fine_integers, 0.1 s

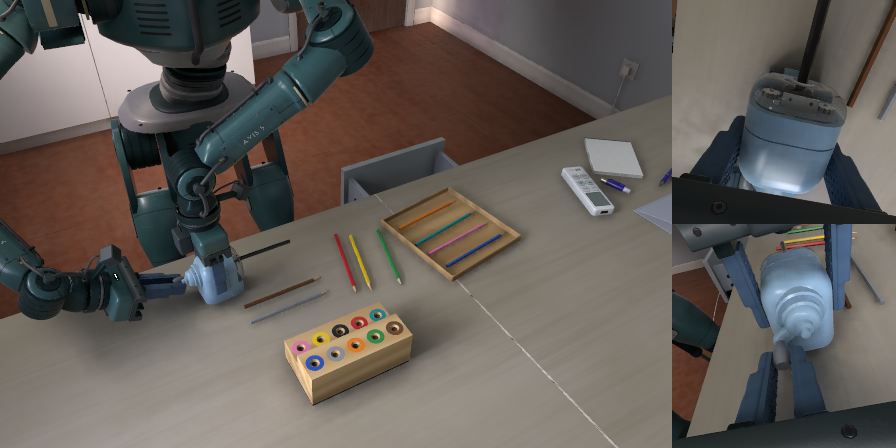R 383 -145 36, -14 89 -42, 99 15 -1, 14. L 396 -84 48, 1 1 -100, 99 16 1, 61. Base. Camera 1124 -171 762, -70 31 -65, 40 92 0
38302,-14464,3617,-13895,-16054,-8688,1357,39582,-8368,4808,20336,23896,157,6084,0,0,0

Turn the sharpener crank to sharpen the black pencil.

38122,-14545,7414,-13837,-16052,-8683,1190,39598,-8262,4424,20281,23915,258,4392,-19,-3,-2
